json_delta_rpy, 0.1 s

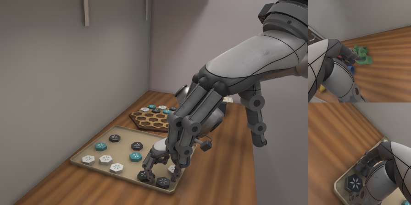R 548 -328 31, 0 0 -100, 92 -39 0, 46, tips 14 20 134, 26 82 135, 6 82 135, -11 44 71. L 613 5 351, 0 0 -100, -100 0 0, 104, tips 9 10 133, 25 -112 135, 6 -113 135, -11 -113 131. Base. Camera 793 254 514, -31 -88 -36, -95 32 4

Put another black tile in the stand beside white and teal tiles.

{"right": {"position": {"x": 0.0, "y": 1.0, "z": -1.9}, "rotation": {"roll": 0.1, "pitch": 0.2, "yaw": 0.4}, "grip": 0.38, "thumb": {"thumb_x": 1.0, "thumb_y": 3.0, "thumb_z": 0.0}, "index": {"index_x": 0.0, "index_y": -4.0, "index_z": 0.0}, "middle": {"middle_x": 0.0, "middle_y": -4.0, "middle_z": 0.0}}}
